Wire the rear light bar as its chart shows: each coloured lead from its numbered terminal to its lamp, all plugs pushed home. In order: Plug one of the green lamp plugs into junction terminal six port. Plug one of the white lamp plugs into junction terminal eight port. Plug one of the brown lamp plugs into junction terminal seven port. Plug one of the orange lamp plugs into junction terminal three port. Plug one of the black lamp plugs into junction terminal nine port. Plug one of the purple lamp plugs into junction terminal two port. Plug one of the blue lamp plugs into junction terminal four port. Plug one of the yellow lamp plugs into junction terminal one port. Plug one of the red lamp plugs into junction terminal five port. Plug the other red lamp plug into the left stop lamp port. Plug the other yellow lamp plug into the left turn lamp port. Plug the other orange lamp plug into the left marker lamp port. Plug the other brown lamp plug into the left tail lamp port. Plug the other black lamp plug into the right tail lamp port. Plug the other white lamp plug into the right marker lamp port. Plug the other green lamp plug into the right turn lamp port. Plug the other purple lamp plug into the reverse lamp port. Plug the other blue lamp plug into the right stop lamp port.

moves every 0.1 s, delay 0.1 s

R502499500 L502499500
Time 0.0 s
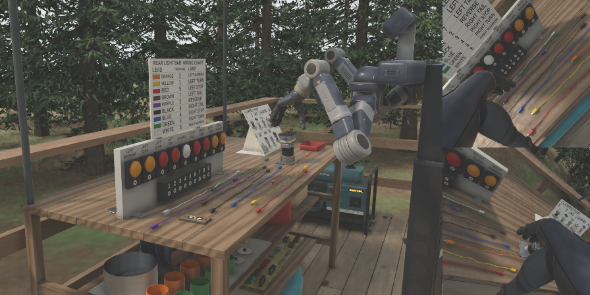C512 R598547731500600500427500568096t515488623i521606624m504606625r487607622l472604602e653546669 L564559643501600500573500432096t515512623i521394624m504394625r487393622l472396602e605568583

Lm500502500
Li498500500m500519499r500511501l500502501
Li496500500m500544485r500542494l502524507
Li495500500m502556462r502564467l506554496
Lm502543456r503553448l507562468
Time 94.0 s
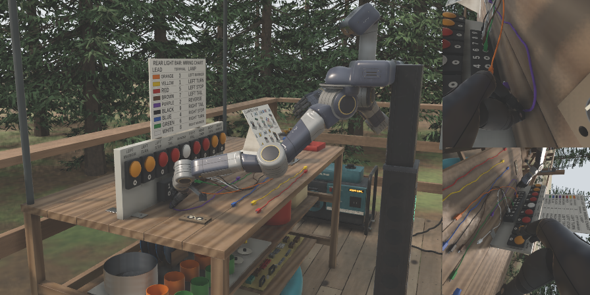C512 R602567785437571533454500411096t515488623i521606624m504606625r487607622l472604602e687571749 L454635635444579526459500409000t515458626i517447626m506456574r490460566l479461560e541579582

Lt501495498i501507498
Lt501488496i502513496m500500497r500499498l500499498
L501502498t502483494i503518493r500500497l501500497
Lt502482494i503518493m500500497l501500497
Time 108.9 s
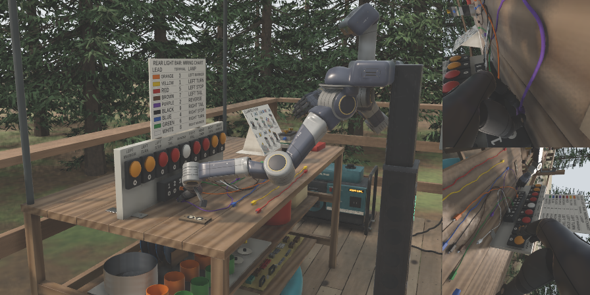C512 R602567785437571533454500411096t515488623i521606624m504606625r487607622l472604602e687571749 L463631647430562536444484419001t515465624i516442626m506456564r491459557l479460552e551588578

L509490523492487507500t501493498i501508497
L503493518495492505500m500499500r499498500l500499500
L497496512m500500501l500500501
L496498505r500499501
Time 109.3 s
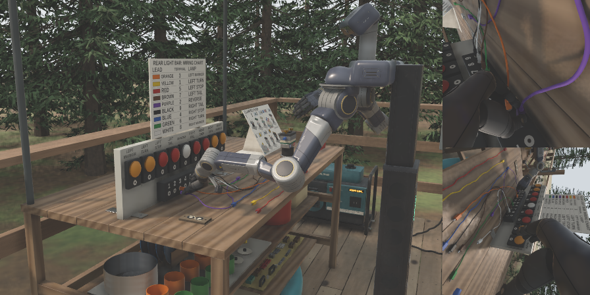C512 R602567785437571533454500411096t515488623i521606624m504606625r487607622l472604602e687571749 L464628655423559522456473414002t515466624i516442626m506455564r490458557l478459551e552589579

hold
hold
hold
hold
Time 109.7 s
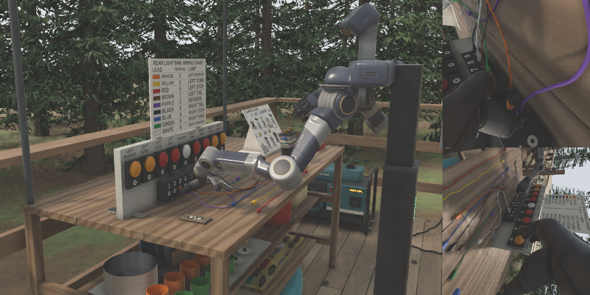C512 R602567785437571533454500411096t515488623i521606624m504606625r487607622l472604602e687571749 L464628655423559522455474414002t515466624i516442626m506455564r490457558l478459552e552589579

L498500498501500500500
L496500498
L496499500
L496499501e493494501
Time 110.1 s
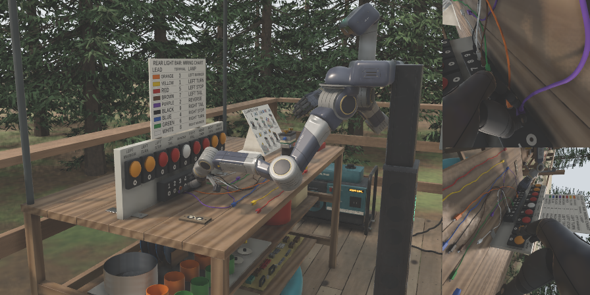C512 R602567785437571533454500411096t515488623i521606624m504606625r487607622l472604602e687571749 L463628655423559522455474414002t515466624i516442626m506455565r490457558l478459552e551589579

L496499502
L496499502
L497498501
L499497500
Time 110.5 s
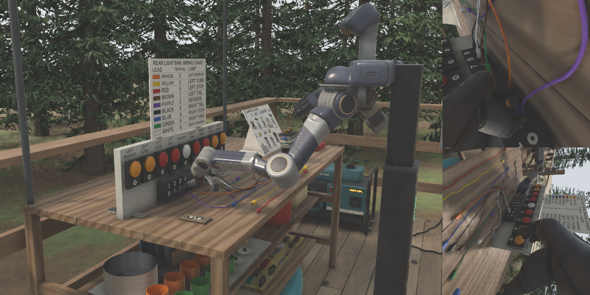C512 R602567785437571533454500411096t515488623i521606624m504606625r487607622l472604602e687571749 L461627656423559522455474414002t515466624i516442626m506455565r490457558l478459552e549587580

L500497499
L499499497
L499501497
L500502498
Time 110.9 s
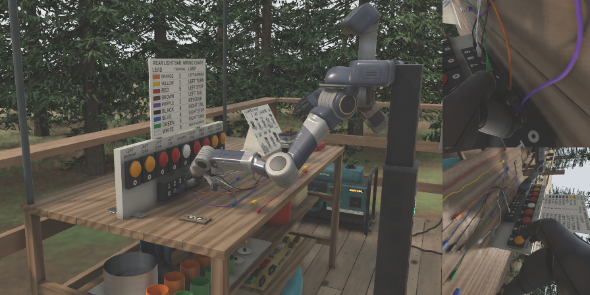C512 R602567785437571533454500411096t515488623i521606624m504606625r487607622l472604602e687571749 L460627656423559523455474414002t515466624i516442626m506455565r490457558l478459552e549587580

L501502499
L501502500
L502501502
L502499502
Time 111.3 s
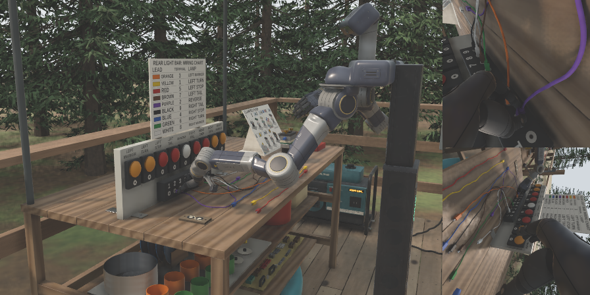C512 R602567785437571533454500411096t515488623i521606624m504606625r487607622l472604602e687571749 L460628656423559522456474414002t515466624i516442626m506455565r490457558l478459552e549587580

L502498502
L501497501
L501497499
L500497498
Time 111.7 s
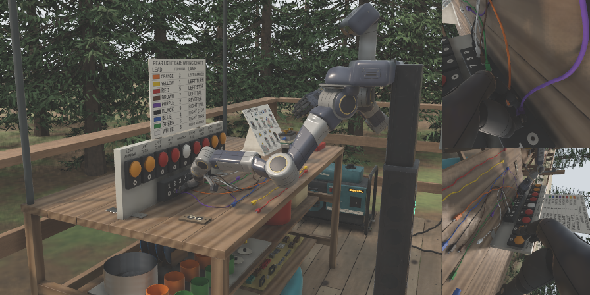C512 R602567785437571533454500411096t515488623i521606624m504606625r487607622l472604602e687571749 L461627657423559522456474414002t516466624i516442626m506455565r490457558l478459552e549587580

L499499498
L499501499
hold
hold
